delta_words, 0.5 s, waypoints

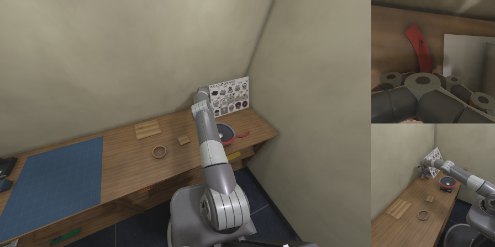R 185 832 915, 17 93 34, 90 -29 34, 11, tips 0 -30 168, 30 -52 60, 0 4 174, -30 -54 58. Base. Camera 864, 0 75 66, 100 0 0

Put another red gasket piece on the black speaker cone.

R down 8 close 1t500501499i500501498m500500500r500501498 B500500500
